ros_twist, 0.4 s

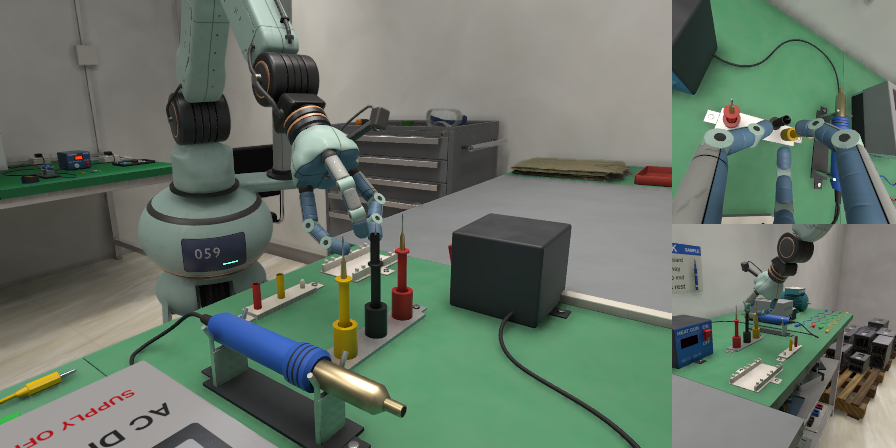R 615 123 130, 66 15 -73, 30 -95 8, 31, tips 0 -23 147, 20 12 147, -20 12 147. Base. Camera 1110 -83 288, -91 33 -26, 35 94 -3

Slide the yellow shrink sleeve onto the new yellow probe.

twist: {linear: {x: -0.135, y: -0.102, z: -0.062}, angular: {x: 0.13, y: -0.21, z: -0.25}}
gripper: {position: 0.031}
thumb: {thumb_x: 0.000, thumb_y: 0.000, thumb_z: 0.000}
index: {index_x: 0.000, index_y: 0.000, index_z: 0.000}
middle: {middle_x: 0.000, middle_y: 0.000, middle_z: 0.000}
cmd_vel: {linear: {x: 0.000, y: 0.000}, angular: {z: 0.000}}
